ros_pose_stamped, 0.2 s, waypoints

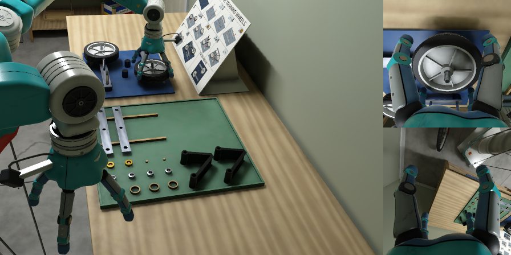R 460 -210 1174, -1 0 -100, -7 100 0, 126, tips 0 -73 123, 72 0 123, 0 72 123, -72 0 123. L 340 664 910, 0 1 -100, 95 -31 -1, 126, tips 0 80 119, 79 0 119, 0 -79 120, -79 0 120. Base. Camera 666 -617 1677, -10 79 -61, 98 19 9
right_pose: {position: {x: 0.4600, y: -0.2104, z: 1.1745}, orientation: {x: 0.035, y: -0.999, z: 0.001, w: 0.003}}
right_gripper: {position: 0.1261}
right_thumb: {thumb_x: 0.0000, thumb_y: -0.0726, thumb_z: 0.1232}
right_index: {index_x: 0.0724, index_y: 0.0000, index_z: 0.1233}
right_middle: {middle_x: 0.0000, middle_y: 0.0724, middle_z: 0.1233}
right_ring: {ring_x: -0.0724, ring_y: 0.0000, ring_z: 0.1233}
left_pose: {position: {x: 0.3398, y: 0.6639, z: 0.9104}, orientation: {x: -0.811, y: -0.585, z: -0.001, w: 0.004}}
left_gripper: {position: 0.1261}
left_thumb: {thumb_x: 0.0000, thumb_y: 0.0797, thumb_z: 0.1194}
left_index: {index_x: 0.0788, index_y: 0.0000, index_z: 0.1194}
left_middle: {middle_x: 0.0000, middle_y: -0.0787, middle_z: 0.1196}
left_ring: {ring_x: -0.0789, ring_y: 0.0000, ring_z: 0.1195}
base: {forward: 0.0000, left: 0.0000, turn_left: 0.000}

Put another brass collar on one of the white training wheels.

right_pose: {position: {x: 0.4603, y: -0.2105, z: 1.1744}, orientation: {x: 0.035, y: -0.999, z: 0.001, w: 0.003}}
left_pose: {position: {x: 0.3419, y: 0.6522, z: 0.9571}, orientation: {x: -0.814, y: -0.581, z: 0.000, w: 0.001}}
left_thumb: {thumb_x: 0.0000, thumb_y: 0.0726, thumb_z: 0.1234}
left_index: {index_x: 0.0758, index_y: 0.0000, index_z: 0.1214}
left_middle: {middle_x: 0.0000, middle_y: -0.0748, middle_z: 0.1216}
left_ring: {ring_x: -0.0749, ring_y: 0.0000, ring_z: 0.1215}
base: {forward: 0.0001, left: 0.0001, turn_left: -0.001}
